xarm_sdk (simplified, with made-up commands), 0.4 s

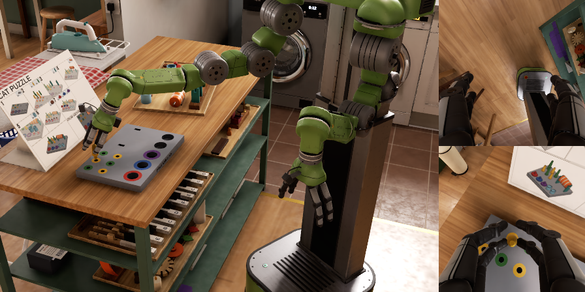R 742 -373 85, 42 -22 -88, -47 -88 0, 12, tips 18 -14 146, 18 15 147, -18 15 147, -18 -15 147. L 424 310 127, 0 0 -100, 0 -100 0, 126, tips 18 74 147, 18 -74 147, -18 -74 147, -18 74 147. Base. Camera 1283 1082 1016, -50 -68 -53, -81 59 1
right.set_servo_cartesian([742.3, -373.4, 85.5, 180.0, -28.3, -27.8])
right.set_gripper_position(84)
right.move_thumb(18.4, -13.9, 146.4)
right.move_index(18.4, 14.5, 146.9)
right.move_middle(-18.4, 14.9, 146.7)
right.move_ring(-18.4, -14.8, 146.7)
left.set_servo_cartesian([424.0, 309.7, 127.0, -179.9, 0.1, 0.0])
left.set_gripper_position(850)
left.move_thumb(18.4, 74.0, 146.6)
left.move_index(18.4, -74.1, 146.5)
left.move_middle(-18.4, -74.1, 146.5)
left.move_ring(-18.4, 74.1, 146.5)
base.move(0.0, 0.0, 0.0)

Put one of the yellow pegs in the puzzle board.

right.set_servo_cartesian([742.1, -373.6, 81.8, 179.9, -28.6, -27.7])
right.set_gripper_position(85)
right.move_thumb(18.4, -14.5, 146.6)
right.move_index(18.4, 15.1, 147.0)
right.move_middle(-18.4, -0.1, 140.7)
right.move_ring(-18.4, 0.2, 140.7)
left.set_servo_cartesian([424.1, 309.7, 126.9, -179.9, 0.0, 0.0])
base.move(0.0, 0.1, 0.0)
